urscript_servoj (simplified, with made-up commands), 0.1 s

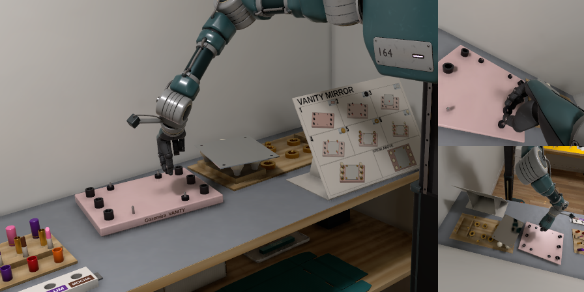R joints 75 85 -117 95 52 -73 139, 318 -576 125, -1 0 -100, -34 -94 0, 15, tips 14 30 125, 24 59 125, 6 60 126, -10 43 56, -22 42 51. Torso joints 859. Base. Camera 1014 718 677, -53 -79 -32, -82 57 -7
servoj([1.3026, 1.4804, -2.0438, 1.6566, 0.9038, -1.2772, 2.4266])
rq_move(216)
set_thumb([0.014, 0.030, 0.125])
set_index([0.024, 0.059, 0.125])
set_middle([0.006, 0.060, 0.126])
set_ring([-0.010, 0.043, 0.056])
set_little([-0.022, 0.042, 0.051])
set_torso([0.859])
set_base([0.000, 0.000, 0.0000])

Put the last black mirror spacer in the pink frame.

servoj([1.3039, 1.3911, -2.0424, 1.5673, 0.8148, -1.1414, 2.2384])
rq_move(254)
set_thumb([0.015, 0.039, 0.123])
set_index([0.023, 0.055, 0.124])
set_middle([0.006, 0.055, 0.123])
set_ring([-0.010, 0.043, 0.055])
set_little([-0.022, 0.041, 0.051])
set_base([0.000, 0.000, -0.0002])
